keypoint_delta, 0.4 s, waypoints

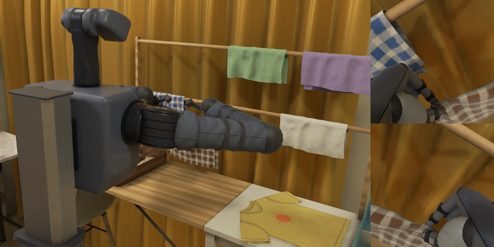R 129 481 1427, -10 97 23, 55 -14 83, 0, tips 16 40 124, 18 55 125, 7 45 63, -10 43 56, -22 42 51. L -39 480 1539, 25 97 0, -55 14 -82, 0, tips 15 -40 124, 16 -54 125, 7 -45 63, -10 -43 56, -22 -42 51. Base. Camera 680, 1 28 96, 100 -4 0

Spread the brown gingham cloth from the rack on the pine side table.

R515532490501499500501499500t500512496i502485494m500500500r500500500l501500501 L516532491500501497500501497t501487495i502513495m500500502r500500500l501500502 B500500500
